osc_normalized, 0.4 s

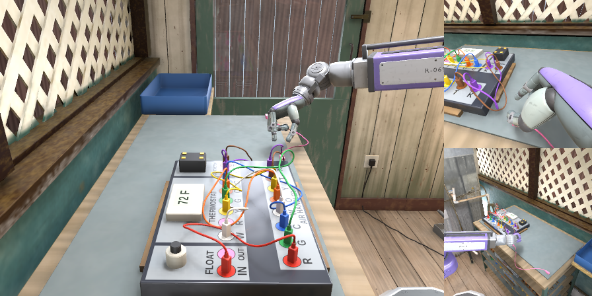R 605 -117 86, 7 63 -77, 99 -11 0, 9, tips 15 28 122, 15 67 123, 6 36 86, -9 31 78, -18 32 70. Base. Camera 790 828 467, -2 -92 -40, -100 2 0

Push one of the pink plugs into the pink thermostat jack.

[-0.137, -0.061, -0.154, 0.079, -0.005, 0.140, 0.81, 0.000, 0.000, 0.000, 0.000, 0.000, 0.000, 0.000, 0.000, 0.000, 0.000, 0.000, 0.000, 0.000, 0.000, 0.000, 0.000, 0.000, 0.000]
